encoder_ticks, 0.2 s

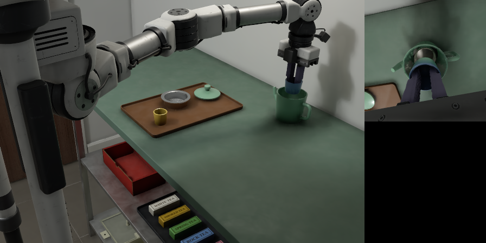R joints -17 94 88 45 89 94 -23, 927 -62 120, 0 1 -100, -9 -100 -1, 18. Torso joints 631. Base. Camera -69 -677 628, 58 65 -50, 75 -66 1
1850,3117,3053,2564,3058,3118,1787,18,631,0,0,2048

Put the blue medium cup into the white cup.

1845,3092,3064,2574,3068,3092,1782,20,631,0,0,2048
